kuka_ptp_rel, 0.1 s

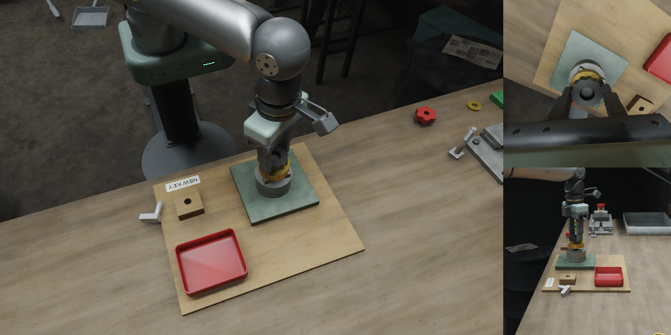R joints 23 54 66 75 -49 80 -173, 638 119 116, 1 0 -100, 55 -84 0, 47. Torso joints 451. Camera 995 -40 622, -56 18 -81, 33 94 -2

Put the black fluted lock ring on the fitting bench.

PTP_REL {A1 -0.42, A2 -0.57, A3 -0.01, A4 -0.65, A5 0.55, A6 0.65, A7 0.72}
GRIP(36.6)
